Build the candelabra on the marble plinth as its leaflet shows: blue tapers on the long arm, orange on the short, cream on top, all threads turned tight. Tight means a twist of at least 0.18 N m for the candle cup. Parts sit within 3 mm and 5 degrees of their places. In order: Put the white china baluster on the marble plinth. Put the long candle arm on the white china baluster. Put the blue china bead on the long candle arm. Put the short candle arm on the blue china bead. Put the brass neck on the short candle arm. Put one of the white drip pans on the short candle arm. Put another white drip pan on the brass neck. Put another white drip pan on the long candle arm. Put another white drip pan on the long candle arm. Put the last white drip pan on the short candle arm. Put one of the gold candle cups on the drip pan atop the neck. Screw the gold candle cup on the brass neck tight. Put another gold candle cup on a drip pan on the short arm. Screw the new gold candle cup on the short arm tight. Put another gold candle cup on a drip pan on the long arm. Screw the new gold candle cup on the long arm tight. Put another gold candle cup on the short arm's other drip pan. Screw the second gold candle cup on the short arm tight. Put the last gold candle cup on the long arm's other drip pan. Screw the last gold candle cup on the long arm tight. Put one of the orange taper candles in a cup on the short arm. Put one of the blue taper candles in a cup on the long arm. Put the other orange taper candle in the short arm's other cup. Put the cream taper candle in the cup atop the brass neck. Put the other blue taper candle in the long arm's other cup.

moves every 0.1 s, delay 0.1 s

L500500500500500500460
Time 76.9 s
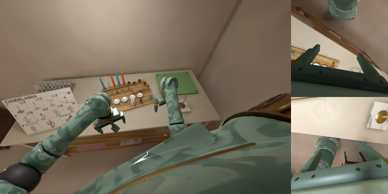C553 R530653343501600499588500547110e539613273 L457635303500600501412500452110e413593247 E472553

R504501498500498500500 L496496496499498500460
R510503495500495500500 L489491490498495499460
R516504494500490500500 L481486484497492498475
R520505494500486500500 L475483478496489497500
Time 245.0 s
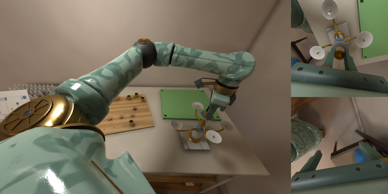C541 R611658191500600499597500475110e545618168 L569589325500600501566499575027e499533342 E550541

L499500499498553500500
L499500499498553500500
L499500499498553500500
L499500499499553501500
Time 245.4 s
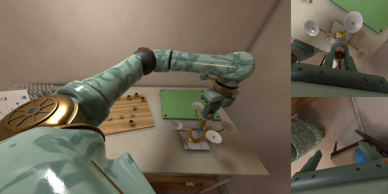C541 R611658191500600499597500475110e545618168 L569589325500600501599500515027e499539343 E550541

L499500499499553501500
L499500499499554501500
L499500499499554501500
L499500499499553501500
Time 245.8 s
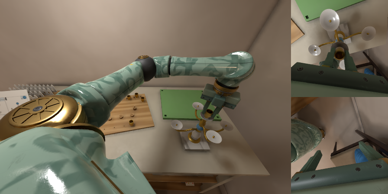C541 R611658191500600499597500475110e545618168 L569589325500600501573500431027e499547342 E550541

L499500499499553501500
L499500499499554501500
L499500499499553501500
L499500499499549501500
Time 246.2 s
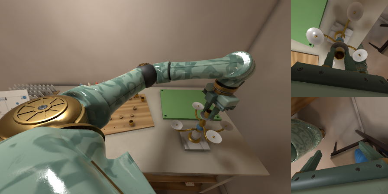C541 R611658191500600499597500475110e545618168 L569590325500600501502501400027e501553341 E550541

L499500499499531501500
L499500499499512500500
hold
hold
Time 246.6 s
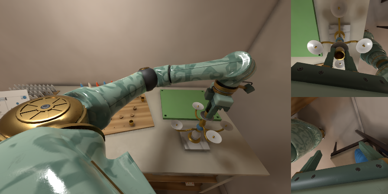C541 R611658191500600499597500475110e545618168 L569590325500600501474501403027e501555340 E550541

L499500499499510501500
L499500499499518501500
L499500499499513500500
L499500499499505500500
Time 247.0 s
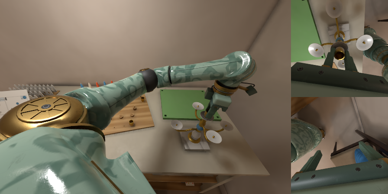C541 R611658191500600499597500475110e545618168 L569590325500600501460501409027e501556340 E550541

hold
hold
L499500499499510500500
L499500499499519500500
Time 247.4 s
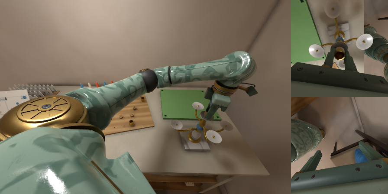C541 R611658191500600499597500475110e545618168 L569590325500600501453501412027e501557339 E550541

L499500499499514500500
hold
L499500499499502501500
Le502504498
